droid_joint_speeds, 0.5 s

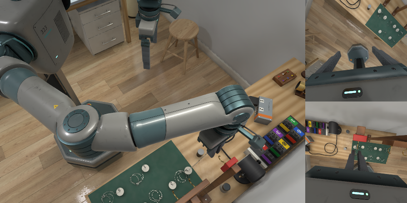R joints 102 31 -94 55 -89 95 -112, 789 -350 1187, 7 -7 -99, -71 -70 0, 12. L joints 110 14 -86 99 -70 95 -93, 522 -25 1250, 0 0 -100, 0 -100 0, 128. Torso joints 807. Camera 642 -597 1849, -10 51 -86, 98 19 -1

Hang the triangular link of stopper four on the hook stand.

[0.07, -0.07, 0.01, -0.19, 0.01, 0.08, -0.12, 0.92, 0.00, 0.00, 0.00, 0.00, 0.00, 0.00, 0.00, 0.00, 0.000]
